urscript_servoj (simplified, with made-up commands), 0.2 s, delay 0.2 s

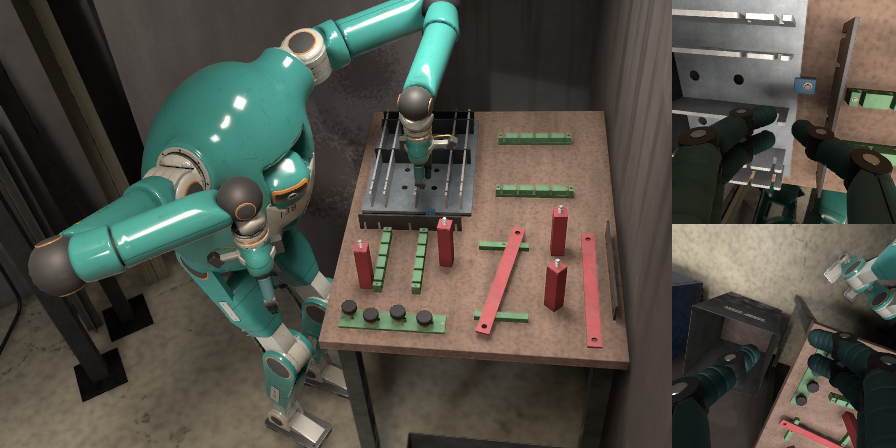R joints 25 111 17 131 -61 92 99, 310 -322 259, 0 0 -100, -68 73 -1, 39, tips 0 -29 146, 12 27 147, -12 27 147. L joints 103 73 -84 132 -86 84 11, 352 203 114, -6 12 -99, 34 -93 -13, 12, tips 0 15 145, 12 -14 147, -12 -15 146. Torso joints 435. Base. Camera 977 -945 1267, -44 57 -69, 86 50 -14
right: servoj([0.4334, 1.9445, 0.2951, 2.2950, -1.0602, 1.6030, 1.7197])
right: rq_move(176)
right: set_thumb([0.000, -0.029, 0.146])
right: set_index([0.012, 0.027, 0.147])
right: set_middle([-0.012, 0.027, 0.147])
left: servoj([1.7981, 1.2719, -1.4657, 2.3094, -1.5093, 1.4686, 0.1993])
left: rq_move(230)
left: set_thumb([0.000, 0.015, 0.145])
left: set_index([0.012, -0.014, 0.147])
left: set_middle([-0.012, -0.015, 0.146])
set_torso([0.435])
set_base([0.000, 0.000, 0.0000])

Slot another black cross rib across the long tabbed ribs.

right: servoj([0.4345, 1.9375, 0.3053, 2.2949, -1.0584, 1.6130, 1.7249])
right: rq_move(175)
right: set_index([0.012, 0.028, 0.147])
right: set_middle([-0.012, 0.028, 0.147])
left: servoj([1.7677, 1.0748, -1.4804, 2.2093, -1.5941, 1.4449, 0.2986])
left: set_thumb([0.000, 0.015, 0.146])
set_torso([0.434])
set_base([0.000, 0.000, 0.0004])
